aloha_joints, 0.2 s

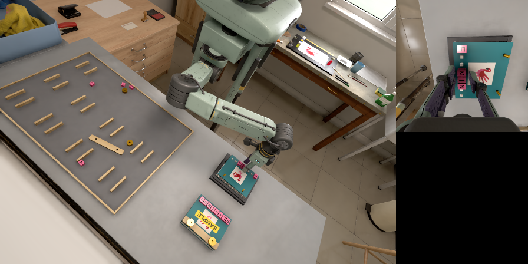R joints -4 109 -85 104 110 -90 21, 476 414 855, -1 0 -100, 100 -4 -1, 30. Torso joints 548. Base. Camera 990 278 1554, -58 -14 -80, -56 79 26
[-0.076, 1.907, -1.485, 1.808, 1.921, -1.566, 0.370, 0.25, 0.548, 0.000, 0.000, 0.000]

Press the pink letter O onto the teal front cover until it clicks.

[0.003, 1.894, -1.404, 1.862, 1.933, -1.625, 0.360, 0.25, 0.547, 0.000, 0.000, 0.000]
